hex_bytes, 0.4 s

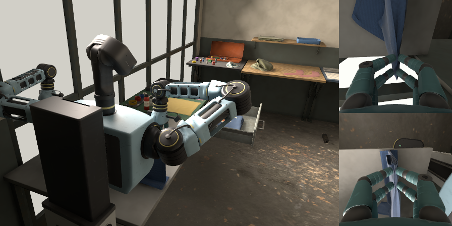R -33 548 954, -4 99 -11, -38 -11 -92, 2, tips 18 -11 128, 19 7 127, -19 9 128, -19 -10 128. L -585 549 1180, -5 99 -11, -37 -12 -92, 1, tips 18 11 128, 19 -6 127, -19 -9 128, -19 8 128. Base. Camera 1512, 1 40 91, 100 -3 0

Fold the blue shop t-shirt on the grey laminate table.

7FD8D576F800800800FFF8008008008008008008008008008008008007FD8DD76A800800800FFF800800800800800800800800800800800800800800800
